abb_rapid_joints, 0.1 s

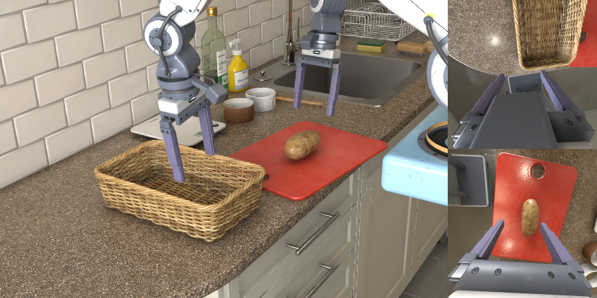R joints 19 55 89 18 41 61, 751 -297 137, 3 20 -98, 100 -7 1, 80. L joints 2 45 97 15 39 -14, 744 160 184, 0 -16 -99, 0 -99 16, 80. Torso joints 935. Camera 114 923 641, 54 -73 -40, -81 -58 -4
T_ROB_R: MoveAbsJ [19.0,54.6,88.5,17.5,40.7,61.2], vmax, fine, tool0;
T_ROB_R: g_MoveTo 79.6;
T_ROB_L: MoveAbsJ [1.9,45.0,97.4,15.2,38.7,-13.8], vmax, fine, tool0;
T_ROB_L: g_MoveTo 79.7;
Set_torso [934.9];

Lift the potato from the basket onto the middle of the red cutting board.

T_ROB_R: MoveAbsJ [19.1,52.3,90.3,17.3,41.6,61.4], vmax, fine, tool0;
T_ROB_L: MoveAbsJ [1.9,42.6,99.2,14.9,39.6,-13.5], vmax, fine, tool0;
